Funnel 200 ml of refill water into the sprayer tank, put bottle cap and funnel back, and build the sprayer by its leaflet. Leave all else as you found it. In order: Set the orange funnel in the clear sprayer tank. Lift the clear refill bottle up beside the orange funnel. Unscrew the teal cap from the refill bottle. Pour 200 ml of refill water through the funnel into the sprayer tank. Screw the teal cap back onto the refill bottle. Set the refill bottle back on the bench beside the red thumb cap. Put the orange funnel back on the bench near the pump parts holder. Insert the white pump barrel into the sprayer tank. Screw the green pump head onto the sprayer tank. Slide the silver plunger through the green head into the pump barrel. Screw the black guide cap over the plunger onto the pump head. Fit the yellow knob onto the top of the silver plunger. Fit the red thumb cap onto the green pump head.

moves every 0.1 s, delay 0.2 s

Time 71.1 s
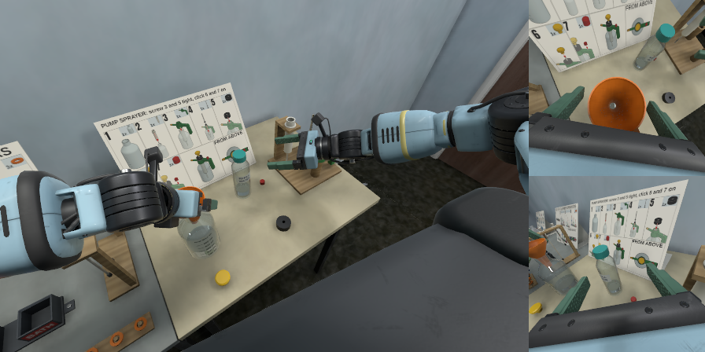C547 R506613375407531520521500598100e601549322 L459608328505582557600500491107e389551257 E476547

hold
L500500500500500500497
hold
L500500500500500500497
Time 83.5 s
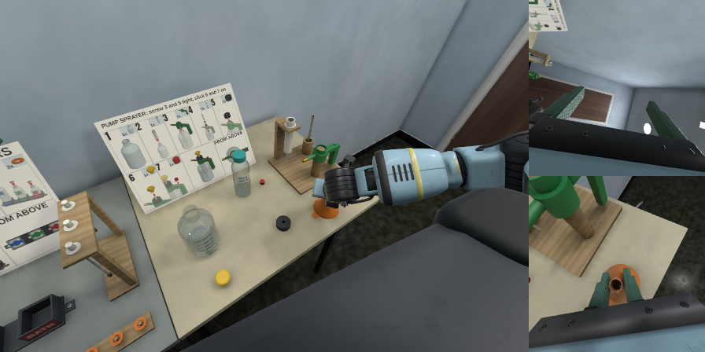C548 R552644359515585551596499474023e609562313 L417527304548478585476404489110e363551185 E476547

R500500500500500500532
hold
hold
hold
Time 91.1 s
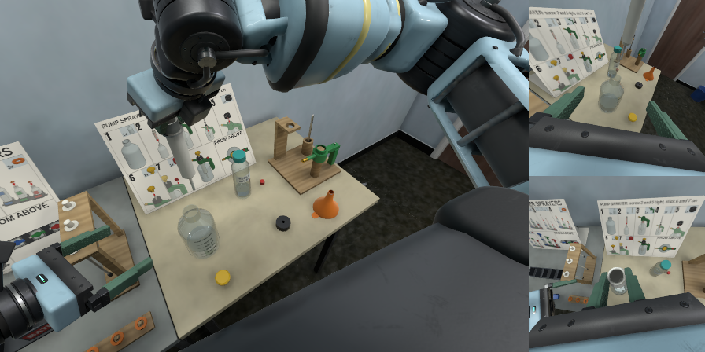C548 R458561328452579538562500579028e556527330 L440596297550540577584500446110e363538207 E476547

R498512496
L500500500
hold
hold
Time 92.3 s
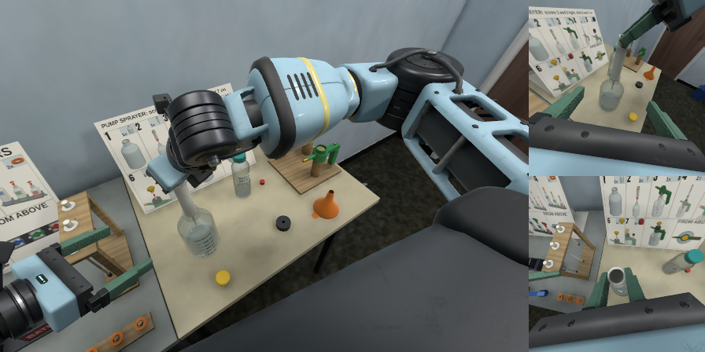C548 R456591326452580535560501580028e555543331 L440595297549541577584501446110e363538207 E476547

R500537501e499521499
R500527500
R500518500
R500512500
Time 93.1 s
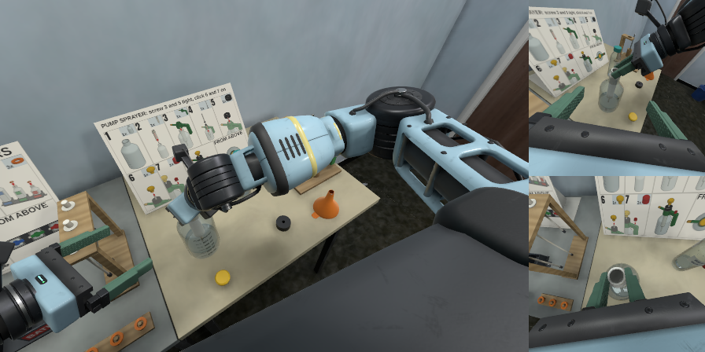C547 R455610326451580535559501581028e554555331 L440596297549541577585501447110e364538206 E476547

R500500501500500500500
hold
hold
hold
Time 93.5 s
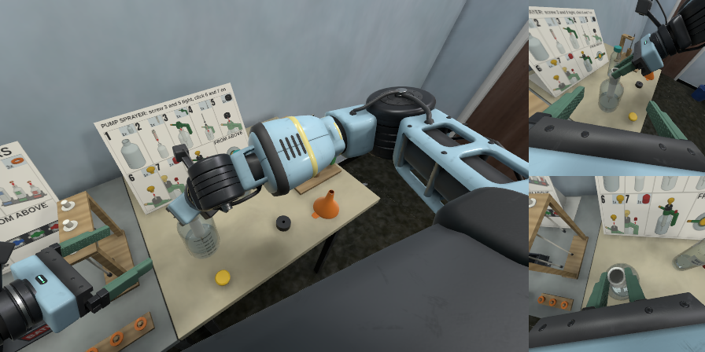C547 R455610326451580534559501581028e554555331 L440596297549541577585501447110e364538206 E476547

R499500500500500500524
hold
hold
hold
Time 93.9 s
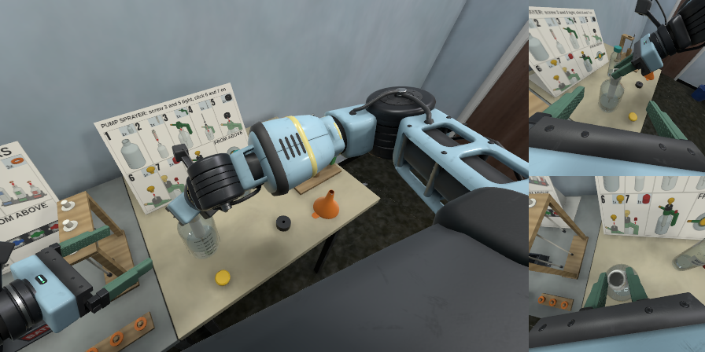C547 R455610326451580534559501581047e554555331 L440596297549541577585501447110e364538206 E476547

R503497499
R509490496
R519482495500496499500
R533477499498487496500
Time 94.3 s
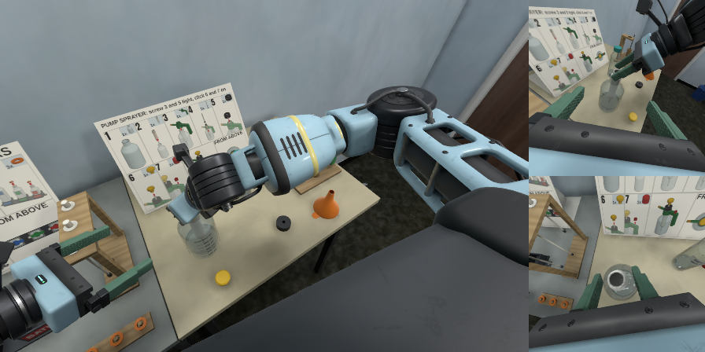C547 R457608325451580534559501581052e556554332 L440596297549541577585501447110e364538206 E476547

R544477505497479493503
R550478508497475492500e558472493
R551478509497474492500
R551478510498474491500
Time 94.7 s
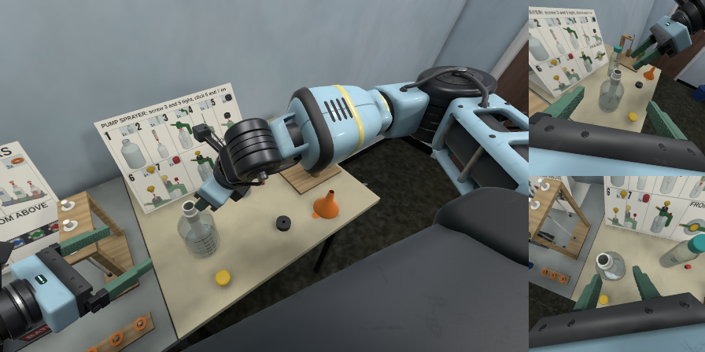C547 R475598327451585519534499594055e577544331 L440596297549541577584501446110e364538206 E476547

R552480512499473491500
R552483516499472491500
R552487520500471491503
R551492527502470490500
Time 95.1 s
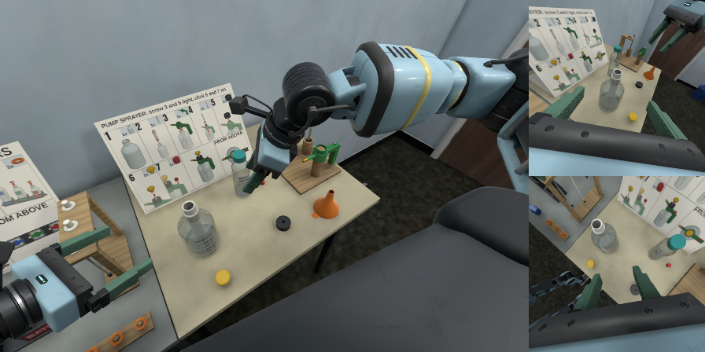C548 R498589332458591499495499600055e596538323 L440595297549541577584501446110e363538207 E476547

R549497533503470490500e511497494
R546503539503471491500e503497498
R542509543504472492500
R537515546505473493500
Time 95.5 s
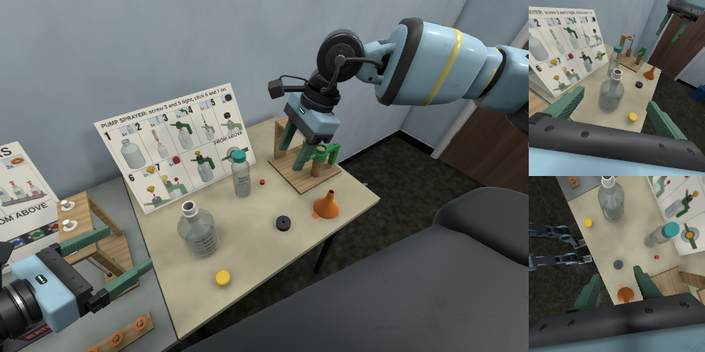C547 R519588346474596488451498587058e602538321 L440596297549541577585501447110e364538206 E476547

R533520549506474493500
R530521551506476494500
R529521551506476494500
R529522551507476495500
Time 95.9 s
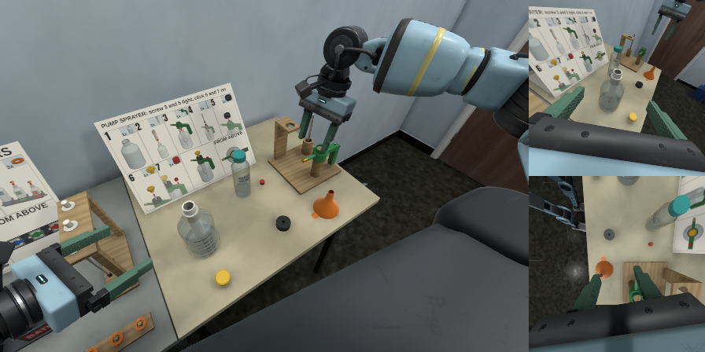C548 R534595367487598488422497563058e598540322 L440595297549541577584501446110e363538207 E476547

R528523550508477496500
R525525545507479497500
R520526537506482498500
R511526522504490499500
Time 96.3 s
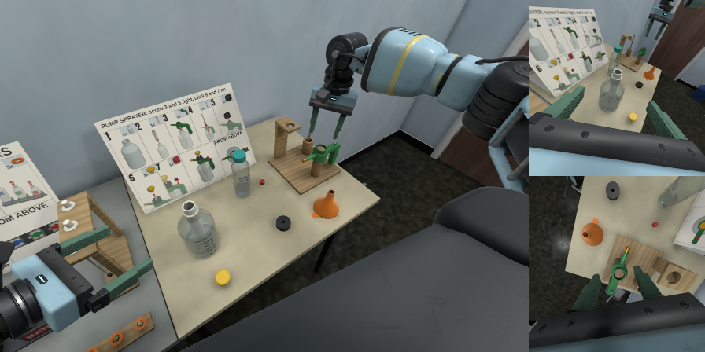C548 R546605388495600494405497532058e589544326 L440595297549541577584501446110e363537207 E476547

R503523508502497499500
R500514501e497502501
hold
hold
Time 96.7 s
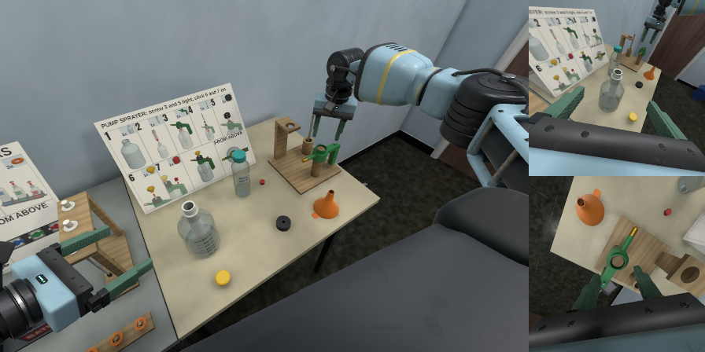C548 R549614393496600497403497523058e586547327 L440595297549541577584501446110e363537207 E476547

hold
R498511497
R497521495
R498524496
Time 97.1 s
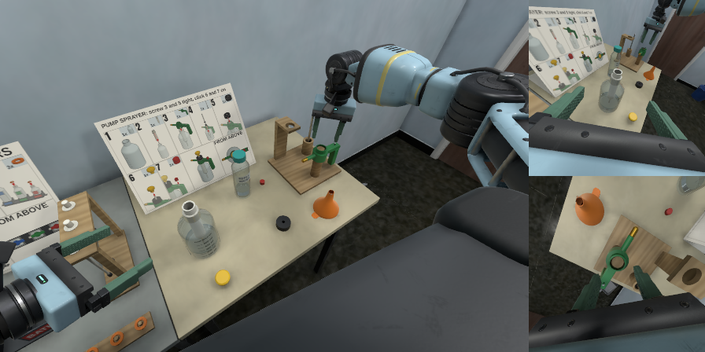C548 R548617392496600498403497523058e586548327 L440595297549541577584501446110e363538207 E476547

R498520498
R499512499
hold
hold
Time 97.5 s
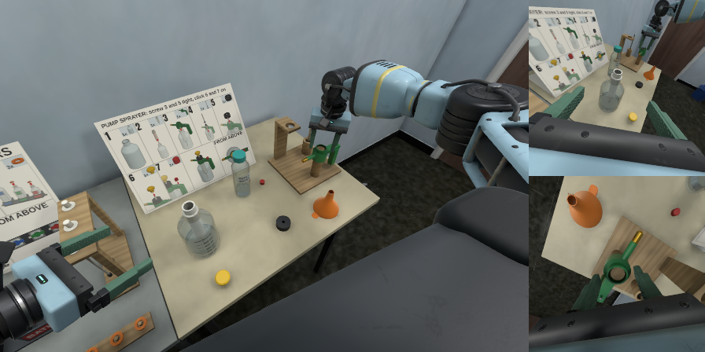C548 R547624391496600498403497523058e585552327 L440595297549541577584501446110e363538207 E476547

R500500500500500500460
R500500500500500500460
R500500500500500500460
R500500500500500500460
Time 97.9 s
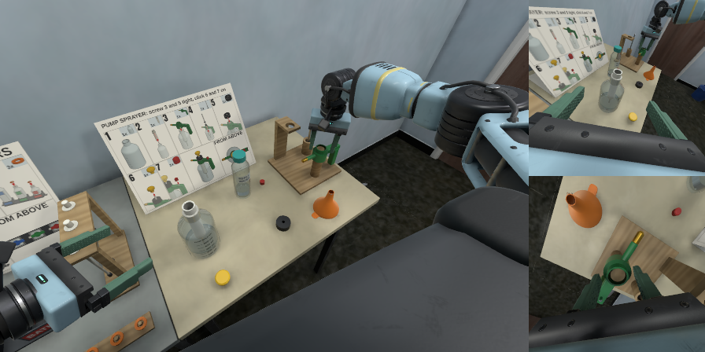C548 R547624392496600498403497523042e585552327 L440595297549541577584501446110e363538207 E476547

R501500500500500500490
R501500500500500500490
R501500500500500500490
hold
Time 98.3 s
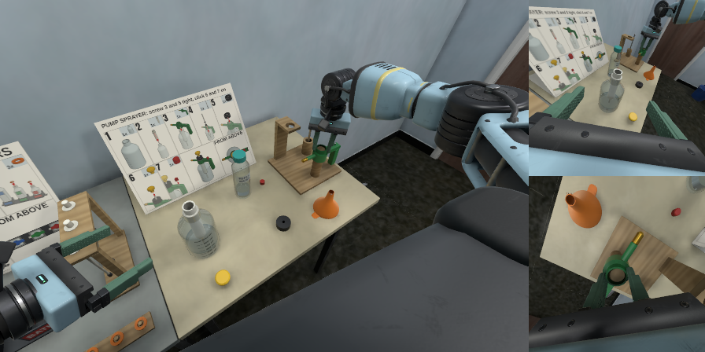C548 R547624391496600498403497523035e585552327 L440595297549541577584501446110e363538207 E476547

hold
hold
hold
R501489500
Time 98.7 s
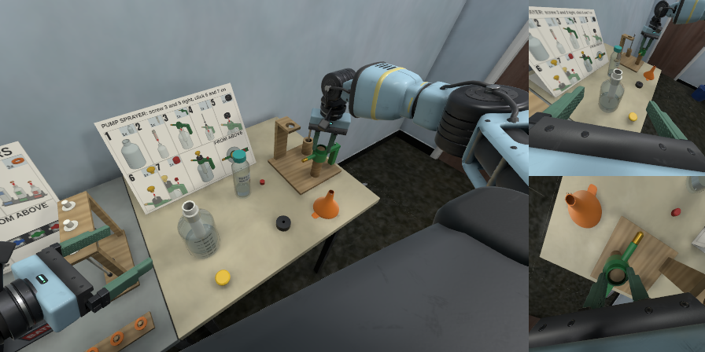C548 R547624391496600498403496523035e585552327 L440595297549541577584501446110e363538207 E476547

R500475500
R497460497500501500500
R493452494500502500500
R489447491500504500500
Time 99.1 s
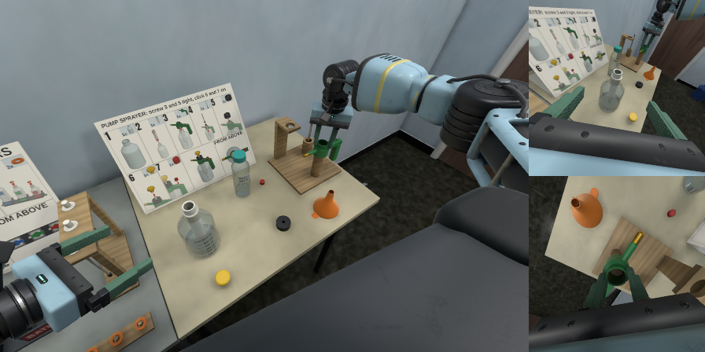C548 R547614391496600498403496524035e587547327 L440595297549541577584501446110e363538207 E476547

R485447488500506499500
R478452483500508499500
R471460478500511500500e497479500
R464475472500514500500
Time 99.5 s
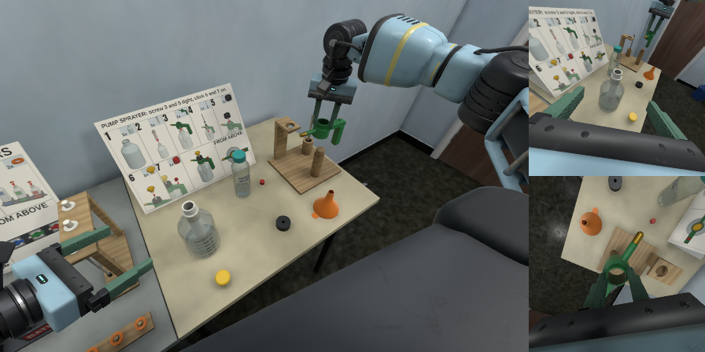C548 R538589385496600499406497535035e589538326 L440595297549541577584501446110e363538207 E476547

R459489468500516500500
R456499466500517500500
R455504466500517500500
R455507465500517499500
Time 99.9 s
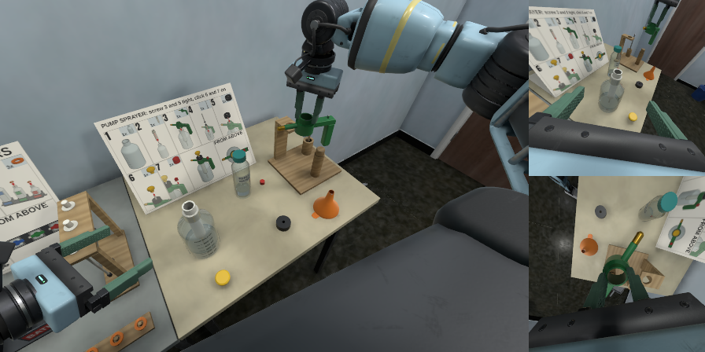C547 R519586371497600500417497556035e586534328 L440596297549541577585501447110e364538206 E476547

R455507465500518499500e475497506
R455506466500518500500e473495505
R455506466500518500500
R455506465500518500500
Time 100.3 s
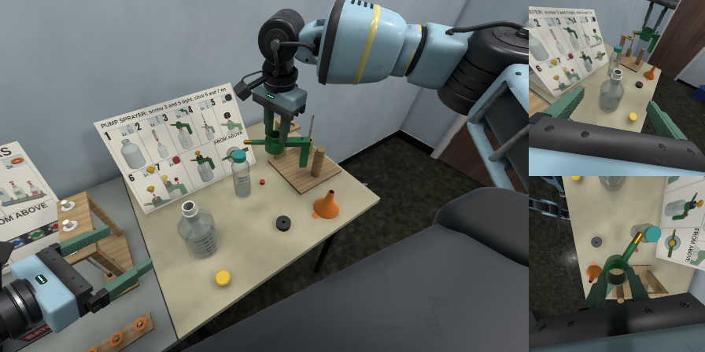C547 R502588357498600501433499574035e575533330 L440596297549541577585501447110e364538206 E476547

R456507465499517500500
R456505466500517500500
R456506466500517500500
R457506466500517500500e459497496
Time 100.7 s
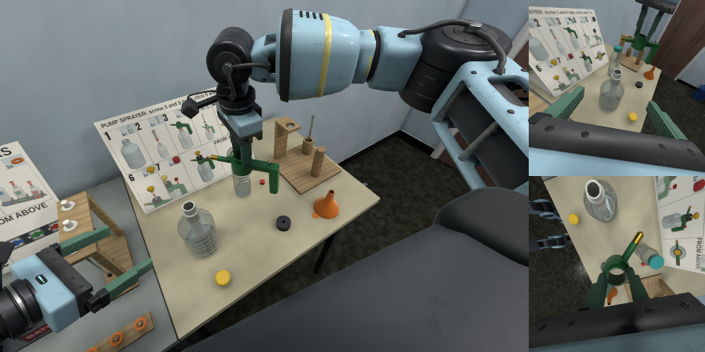C547 R480591340499600501458499591035e559533332 L440596297549541577585501447110e364538206 E476547

R462506470500515500500
R475508481500510500500
R489512491500505500500
R497509498
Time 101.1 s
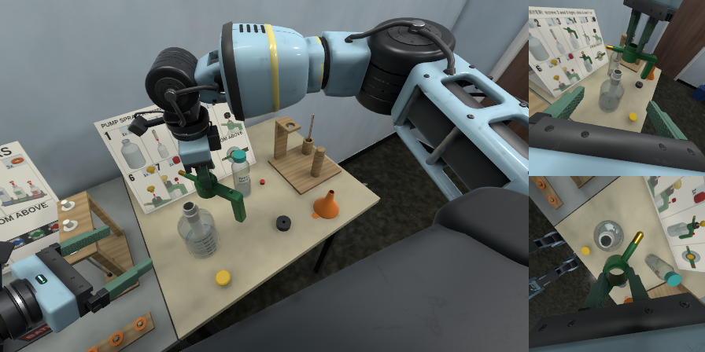C547 R467594329500600501475500597035e543533330 L440596297549541577585501447110e364538206 E476547

hold
hold
hold
R491500496499494500500
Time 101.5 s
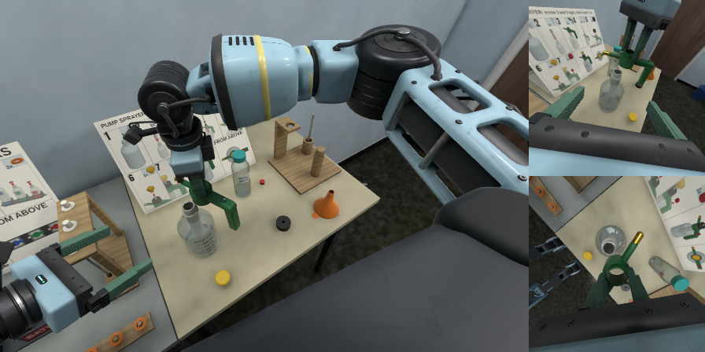C547 R466596328500600501476500597035e542534329 L440596297549541577585501447110e364538206 E476547

R483501492499488500500
R480506490499486500500
R482511491499488500500
R490517495499493500500
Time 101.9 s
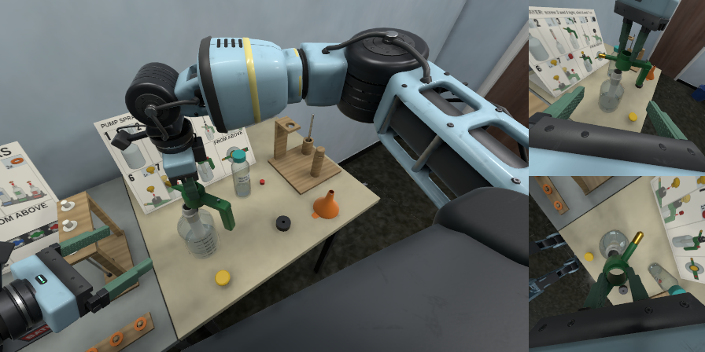C547 R460597326500600499462501593035e536535328 L440596297549541577585501447110e363538206 E476547

R497521499
R500518501
R500511500500501500500
R500505499500510500500
